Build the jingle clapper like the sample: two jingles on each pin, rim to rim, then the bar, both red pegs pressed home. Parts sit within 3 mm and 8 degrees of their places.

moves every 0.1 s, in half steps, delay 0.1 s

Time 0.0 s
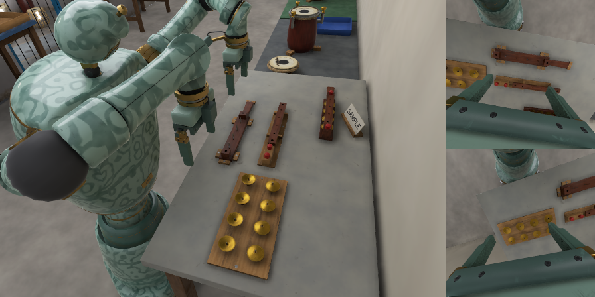C542 R479615377499600500538500593110e440565318 L505621457500600499537501593110e481573525

hold
B499496500
B498487500
L498498497 B496475500
R495498494 B493464500
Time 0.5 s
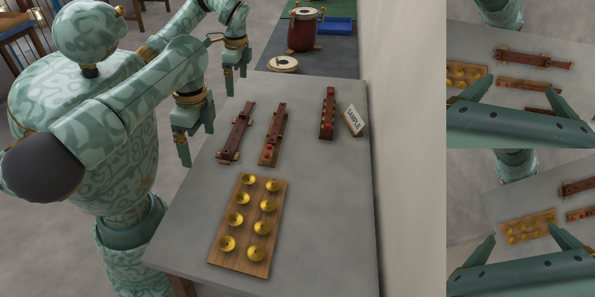C542 R478615375499600500538501593110e438565316 L503621454500600499537501593110e480573524

B491456499
R496498498 B491451499
B491450500
B491453500
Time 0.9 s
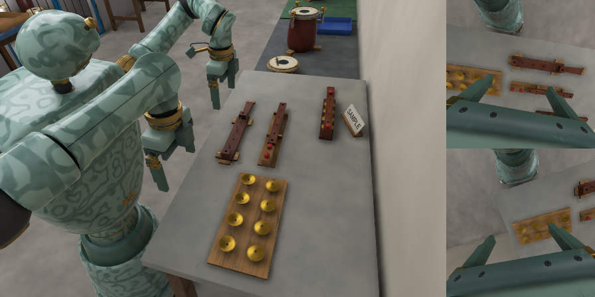C542 R466614358499600500538500593110e428565300 L492621437500600499537501593110e470573508

B492459500
B494468500
B496480500
B499492500
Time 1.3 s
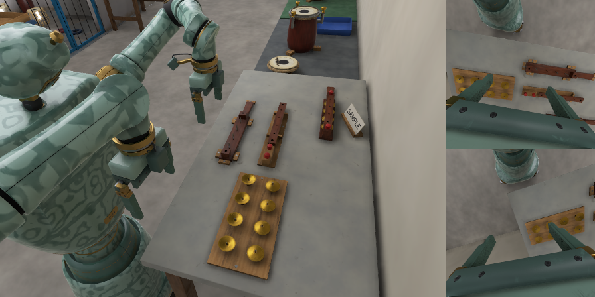C542 R457614343499600500538500593110e418565285 L483620423500600500537500593110e460573493

hold
L501500504
hold
hold
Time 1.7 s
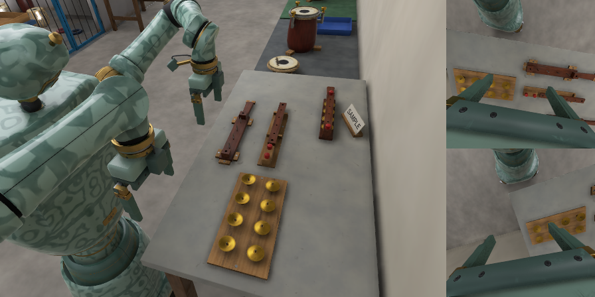C542 R457615343499600500538500593110e418565283 L483621423500600499537501593110e459573491

hold
hold
R493500485 L502502499500510500460e507508499
R485498466 L505504493500520500460e516518498
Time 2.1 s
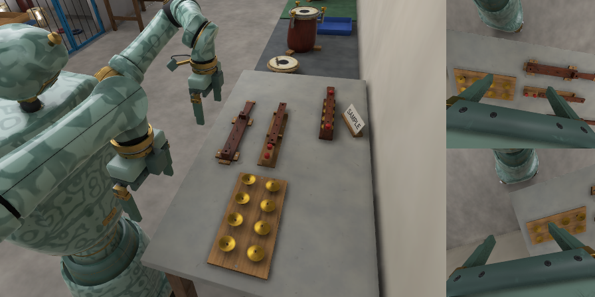C542 R457615343499600500538500593110e417565283 L483621423500600499538501592110e459573491

R477498445 L510508487500528500460e524522491
R473500430 L516514485500534500481e527522486
R469500425 L522520480500536500500e528518483
R469498425 L526526475500534500500
